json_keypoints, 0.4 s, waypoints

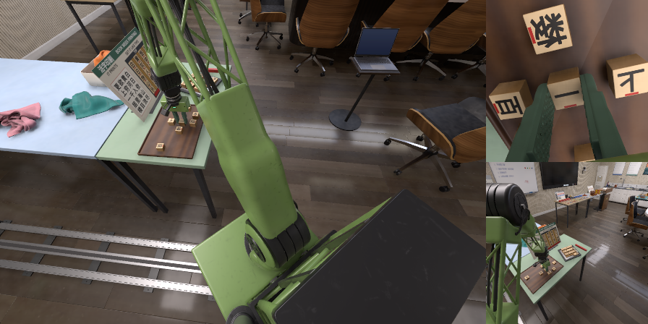R 733 4 17, 0 0 -100, 63 78 0, 27. Base. Camera -1 154 669, 47 -33 -82, -57 -82 0
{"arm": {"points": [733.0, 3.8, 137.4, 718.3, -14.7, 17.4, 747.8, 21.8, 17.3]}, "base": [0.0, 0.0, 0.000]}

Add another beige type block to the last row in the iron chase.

{"arm": {"points": [735.5, 1.0, 164.6, 723.0, -15.6, 44.6, 747.8, 17.0, 44.6]}}
